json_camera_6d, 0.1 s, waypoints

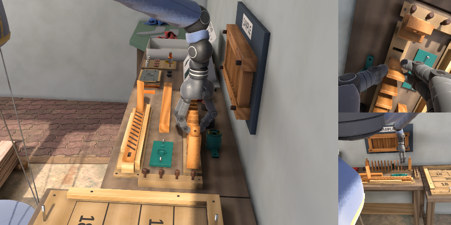R 86 48 1322, -4 91 41, -97 6 -23, 26, tips 0 -24 176, 15 20 177, -15 27 178. Base. Camera 698, 4 -91 -41
{"arm": {"position": [0.086, 0.048, 1.322], "rotation": [0.232, 0.409, -0.883, -0.972, 0.060, -0.227], "gripper": 0.026, "thumb": [0.000, -0.024, 0.176], "index": [0.015, 0.020, 0.177], "middle": [-0.015, 0.027, 0.178]}, "base": [0.000, 0.000, 0.000]}

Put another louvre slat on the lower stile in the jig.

{"arm": {"position": [0.086, 0.044, 1.320], "rotation": [0.223, 0.410, -0.884, -0.974, 0.057, -0.220], "gripper": 0.008, "thumb": [0.000, -0.014, 0.173], "index": [0.015, 0.016, 0.176], "middle": [-0.015, 0.015, 0.175]}, "base": [0.000, 0.000, 0.000]}
